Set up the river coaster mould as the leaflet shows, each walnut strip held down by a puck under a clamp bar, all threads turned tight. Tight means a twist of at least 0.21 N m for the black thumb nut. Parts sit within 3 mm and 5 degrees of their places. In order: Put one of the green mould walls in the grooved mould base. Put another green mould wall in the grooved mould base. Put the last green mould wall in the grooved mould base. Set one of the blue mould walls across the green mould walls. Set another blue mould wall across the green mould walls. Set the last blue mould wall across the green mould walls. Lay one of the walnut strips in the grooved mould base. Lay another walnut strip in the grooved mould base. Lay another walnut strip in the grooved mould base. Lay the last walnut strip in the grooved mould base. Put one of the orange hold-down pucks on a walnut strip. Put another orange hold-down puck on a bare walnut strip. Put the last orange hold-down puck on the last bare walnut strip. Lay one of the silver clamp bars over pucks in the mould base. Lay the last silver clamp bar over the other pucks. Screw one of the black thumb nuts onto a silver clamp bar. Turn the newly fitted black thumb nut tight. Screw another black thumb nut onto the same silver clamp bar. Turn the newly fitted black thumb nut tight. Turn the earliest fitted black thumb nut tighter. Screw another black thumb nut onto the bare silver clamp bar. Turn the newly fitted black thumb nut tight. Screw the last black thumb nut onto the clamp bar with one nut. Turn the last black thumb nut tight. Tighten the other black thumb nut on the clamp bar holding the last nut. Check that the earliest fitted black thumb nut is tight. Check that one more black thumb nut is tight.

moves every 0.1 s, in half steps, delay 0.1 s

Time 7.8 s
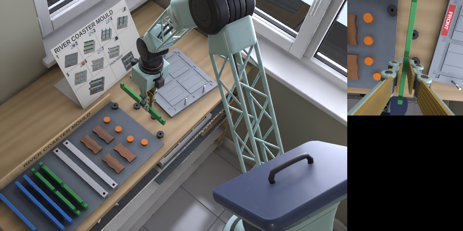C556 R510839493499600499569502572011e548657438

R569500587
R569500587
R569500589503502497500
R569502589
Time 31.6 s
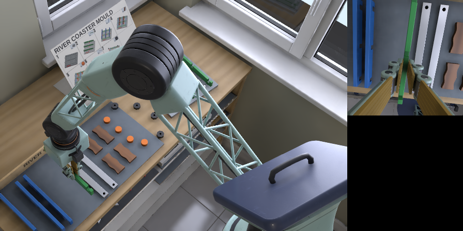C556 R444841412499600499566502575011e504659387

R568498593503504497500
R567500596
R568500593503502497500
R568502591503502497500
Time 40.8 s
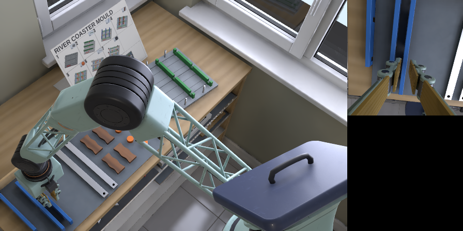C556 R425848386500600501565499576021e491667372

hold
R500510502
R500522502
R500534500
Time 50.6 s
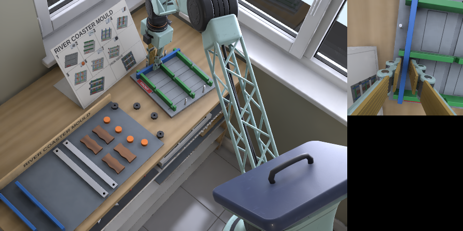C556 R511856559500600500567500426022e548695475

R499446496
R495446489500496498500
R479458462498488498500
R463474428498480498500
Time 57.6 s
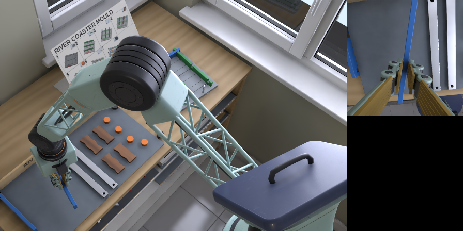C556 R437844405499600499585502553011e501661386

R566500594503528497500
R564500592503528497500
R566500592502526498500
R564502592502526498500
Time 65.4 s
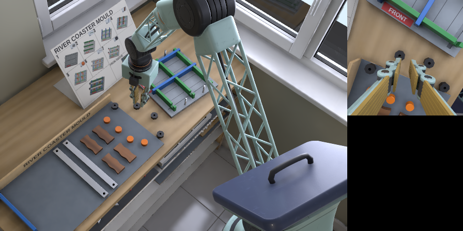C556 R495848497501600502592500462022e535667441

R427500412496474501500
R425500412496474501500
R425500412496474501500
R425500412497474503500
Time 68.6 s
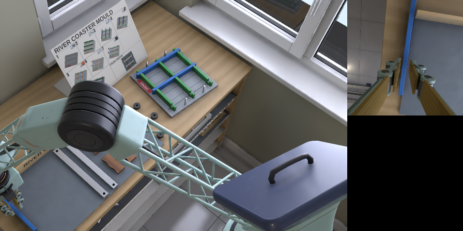C556 R394850378500600500564500577022e476681367

R501514504490500502500
R501528506490498502500
R500536502493498504500
R502534498497500503500
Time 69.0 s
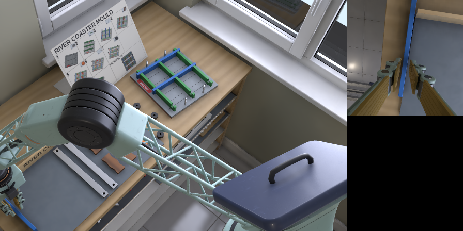C556 R395853379499600496563504577022e476683369

R500522498
R500512500
hold
hold
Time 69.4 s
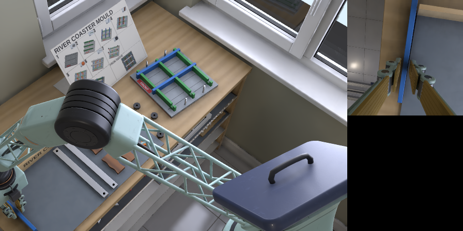C556 R395859378498600494563506577022e474686371

hold
R500500500500500500479
hold
hold
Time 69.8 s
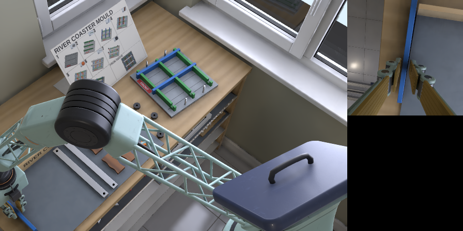C556 R395859378498600494563506577017e474686371

hold
hold
hold
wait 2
R500480500
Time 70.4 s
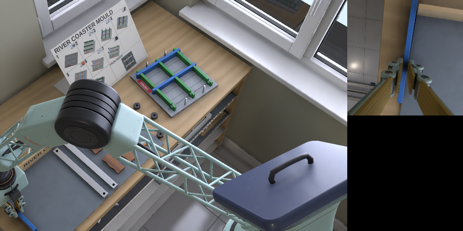C556 R395859378498600494563506577011e474686371

R500460500
R500444500
R500442500
R502438502500502498500
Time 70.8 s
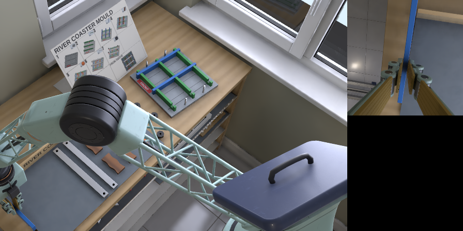C556 R395849378497600494563506577011e478680370

R510436508500506498500
R534446531500514498500
R559460554500522498500
R577476571500526500500
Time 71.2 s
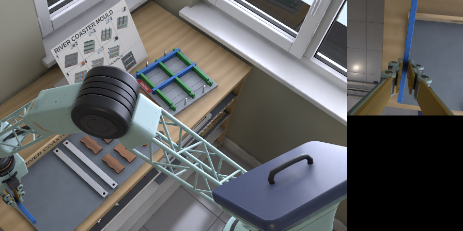C556 R401837384497600495570506571011e487671372

R585490575500526498500
R585498577501526496500
R585500577503526495500
R587500577503526495500
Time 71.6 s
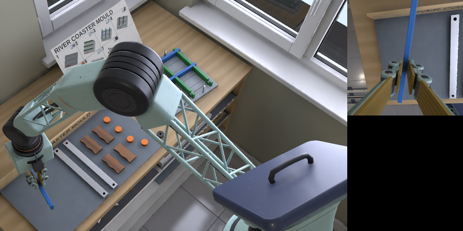C556 R419836400495600495583507556011e497663382

R587500577503526495500
R585500577503526495500
R587498577503528495500
R587500577503526495500
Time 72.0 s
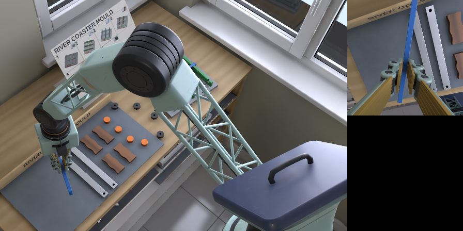C556 R437836417495600496592506538011e507658391

R585500577501526496500
R585500577503526495500
R587500577503526495500
R587502577503528495500
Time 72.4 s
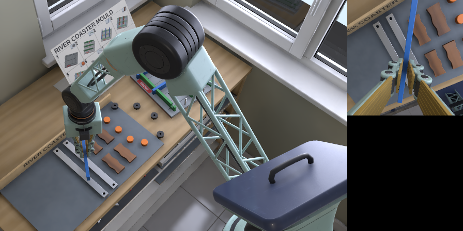C556 R453836431495600497597505522011e514655399

R586500579503528495500
R586500579503526495500
R585500577503526495500
R587500577503526495500
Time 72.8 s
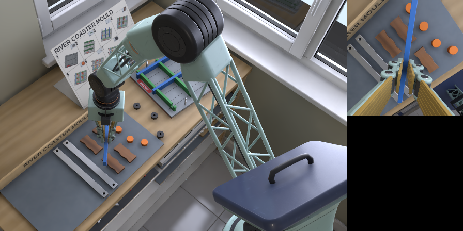C556 R471836447495600498600505502011e524653408

R587500577503526495500
R586500579503526495500
R586502579503528495500
R586502579503528495500
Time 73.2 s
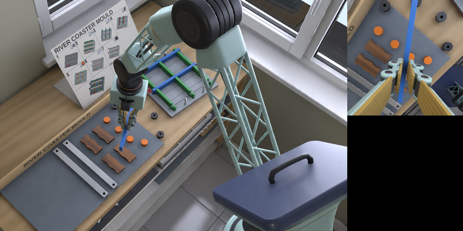C556 R491836466496600498598503480011e537652421

R585500577503526495500
R585500577503526495500
R587500579503526495500
R587500579503526495500
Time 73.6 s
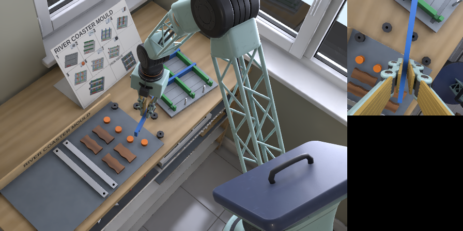C556 R509836482497600499592503461011e548652430

R586500579503528495500
R586502579503528495500
R587502579501526496500
R586500579501526496500
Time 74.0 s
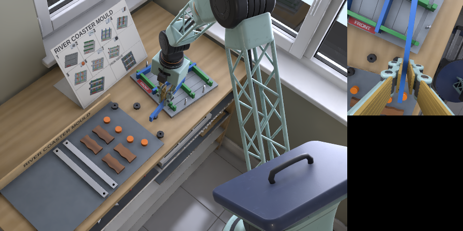C556 R528836498497600499583501444011e559654439

R586500579503526495500
R583504578503526495500
R577510569503524495500
R554528549503518495500
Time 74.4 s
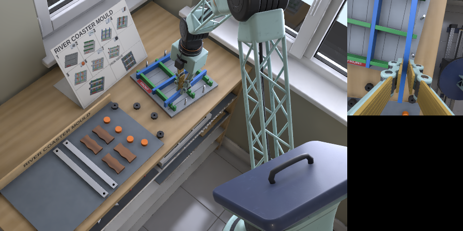C556 R545837514498600498571500429011e569658448

R529546528503510495500
R509548512
R501536504
R498518498
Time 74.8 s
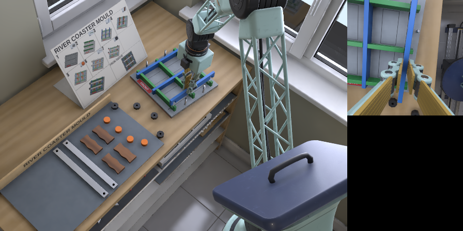C556 R549845517500600499567499426011e569663455

hold
hold
hold
hold
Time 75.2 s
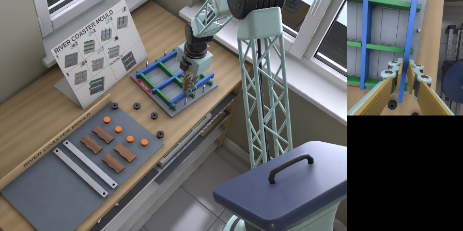C556 R548846517500600500568500426011e569663455

R500504500
R500510500502500502500
R500512500
R500510500
R500510500
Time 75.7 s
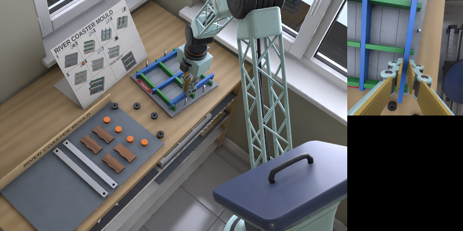C556 R548848517499600501568501426011e569664456

R500512500
R500512498
R500512498
R500512500
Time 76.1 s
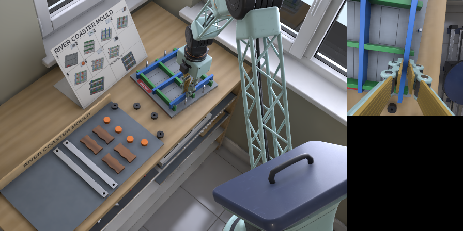C556 R548851517499600501568501426011e568666458

R500512500
R500512500
R500510500
R500510500
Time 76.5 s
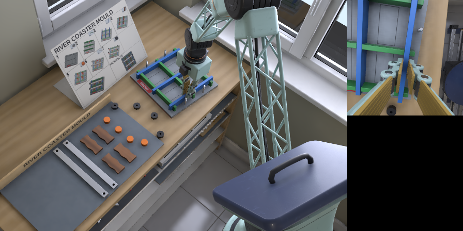C556 R548853517499600501568501426011e567668459

R500510500
R500512500
R500512500
hold
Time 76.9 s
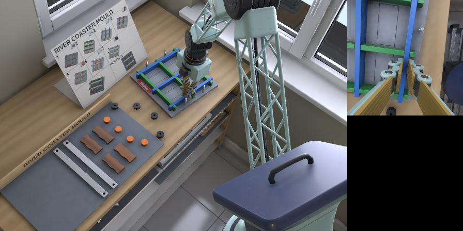C556 R549855517498600500567501426011e568669460

R500500500500500500500
hold
hold
R498500498
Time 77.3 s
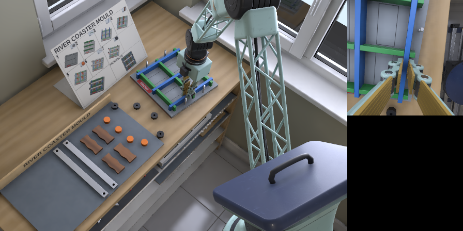C556 R548855517498600500567501426011e568669460

hold
R498500500502500500500
R500502500502500498500
R500506500
R502510500
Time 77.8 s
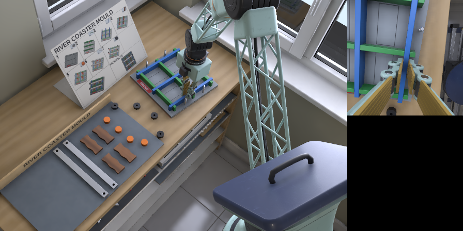C556 R548855517499600500567501426011e567669460

hold
hold
R500510502
hold
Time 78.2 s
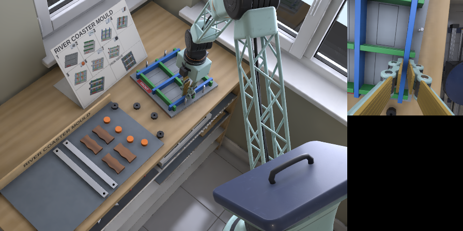C556 R548855517499600500567501426011e567669460

hold
hold
R502510500
hold
R500508498
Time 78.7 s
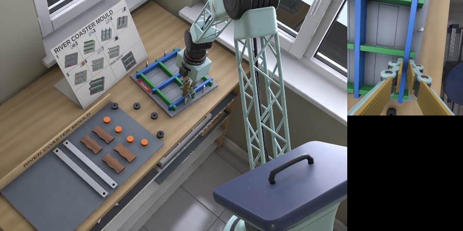C556 R548855517499600500567501426011e567669460

hold
hold
hold
R502508502
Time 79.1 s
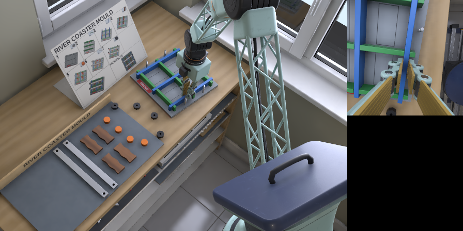C556 R548855517499600500567501426011e567669460

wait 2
R500508500
hold
R500502500
R500496500
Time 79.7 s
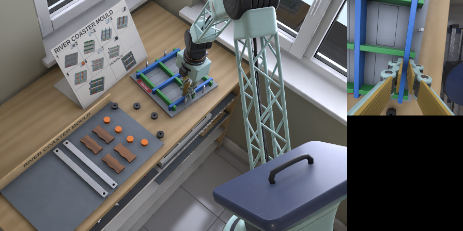C556 R548855517500600500567500426011e567669460

R500490500
R500486500
hold
hold
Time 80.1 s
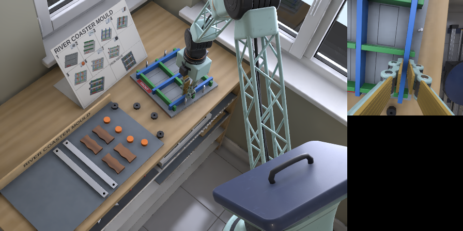C556 R548853517499600500567501426011e568667459

hold
hold
hold
R500504500
R500508500500500498500
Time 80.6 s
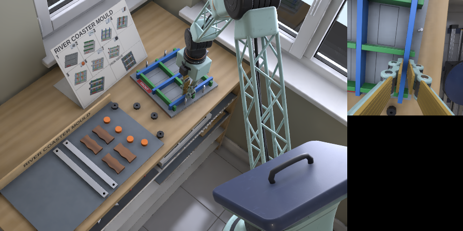C556 R548854517500600500567501426011e567668459

R500512500
R500512500
hold
R500506500
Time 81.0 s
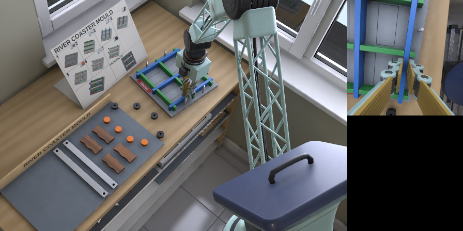C556 R548855517500600500567500426011e567669460

hold
hold
R500500500
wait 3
R500500500500500500510
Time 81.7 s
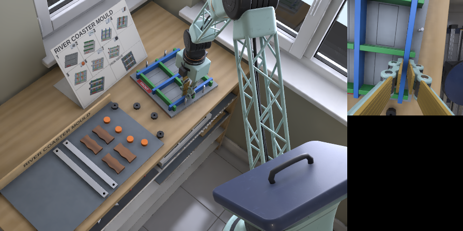C556 R548855517500600500567500426011e567669460

hold
hold
hold
hold
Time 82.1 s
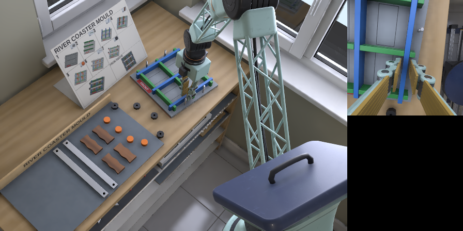C556 R548855517500600500567500426022e567669460

hold
R500486500500500500529
R500468500
R498450500500498500500
R491446496500492500500
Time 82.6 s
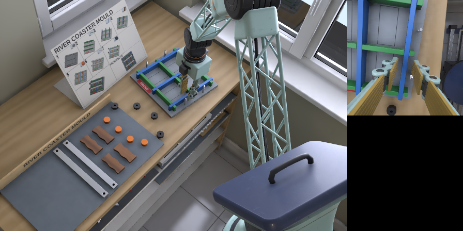C556 R548849517500600500568500426050e568665457

R464458477500478500500
R433474460500462500500
R412490448500452498500
R405496443498448498500
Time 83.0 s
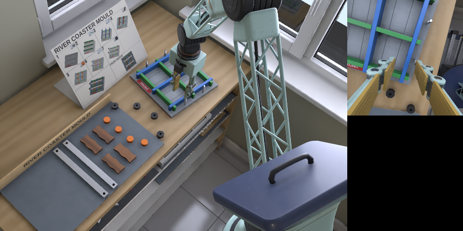C556 R536843510500600501583500445051e561660448

R403500442498448500500
R401502442498448500500
R400502440498448502500
R400500440497448503500
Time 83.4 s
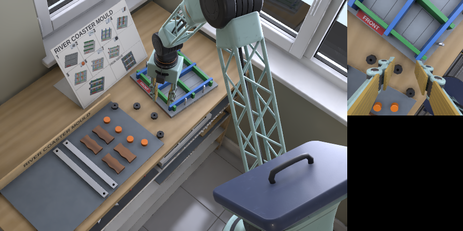C556 R518843499502600501597499476051e551660443

R402500440497448503500
R401502442498448502500
R403502442498448502500
R403502442497448503500
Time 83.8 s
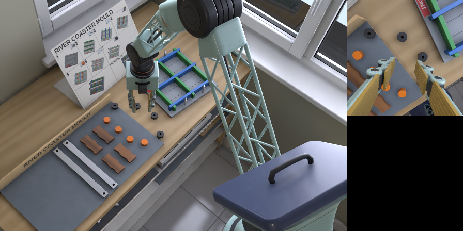C556 R498843486502600501599498514051e538660435

R402502440497448503500
R403504442497448503500
R405510443498448502500
R410520448497452505500
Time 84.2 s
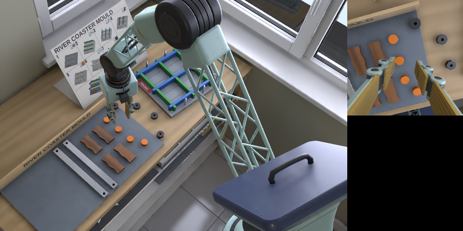C556 R475844473502600501584497555051e522663425

R427532457497458505500
R448536471499466504500
R471536482498476502500
R486532491498484502500
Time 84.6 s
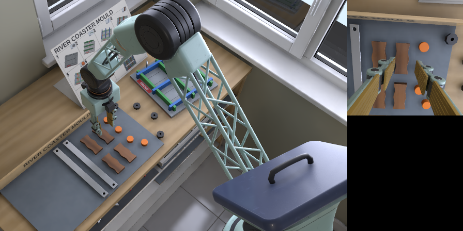C556 R463851465502600501567498574051e513668423

R496518499
R500506500499498504500
hold
hold
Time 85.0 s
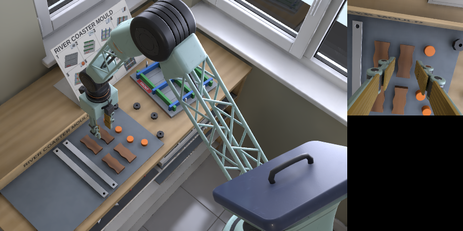C556 R462853465500600501564499577051e512670424

R500510502
R500518502
R500530502
R500532500
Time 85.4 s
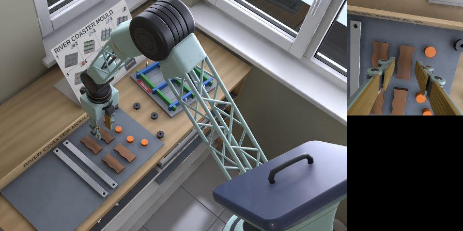C556 R462856465500600500564500577051e511671425

R500526500
R500518500
hold
hold
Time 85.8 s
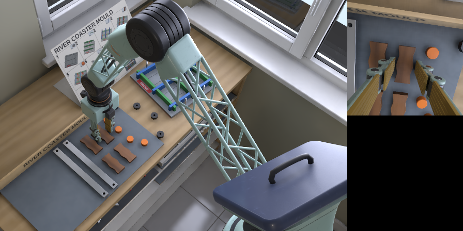C556 R462861465500600500564500577051e509674427

hold
R500500500500500500460
R500502500500500500460
R500500500500500500460
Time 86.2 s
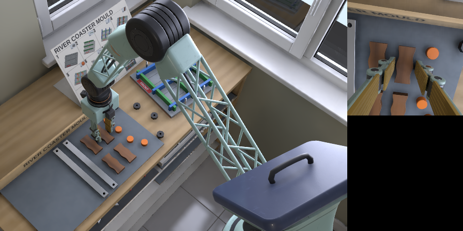C556 R462861465500600500564500577051e509675427

R500500500500500500460
R500500500500500500460
hold
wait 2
R500484500
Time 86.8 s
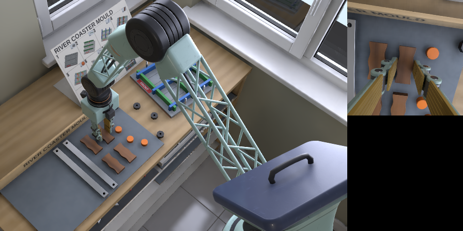C556 R462861465500600500564500577040e509675427

R502466502500498500500
R514446517500488500500
R529442539500476500500
R549452563498468498500
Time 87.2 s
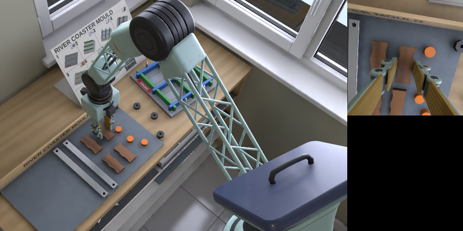C556 R464853468500600501559499580040e515668425

R561472580498464498500
R568488591500464498500
R568494593502464498500
R570498591502464500500
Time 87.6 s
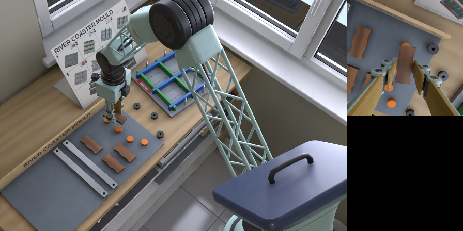C556 R477847485499600499536501593040e526668435

R570502591504464499500
R572500590504464499500
R570502591503464497500
R570502593503464497500
